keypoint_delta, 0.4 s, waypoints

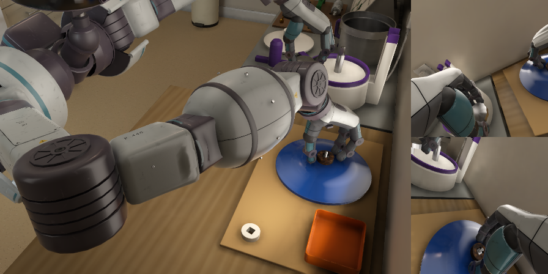R 272 614 686, 0 100 0, 95 0 31, 46, tips 22 23 154, 29 89 155, 6 89 154. L 260 520 949, 0 100 0, -98 0 20, 39, tips 22 -28 153, 31 -86 154, 6 -87 155. Base. Camera 676, 0 64 77, 100 1 0

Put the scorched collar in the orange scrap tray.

R500501500514501504486501494t500508500i500491500m500492500 L500500500515500497486500503t502473493i499516496m501510496
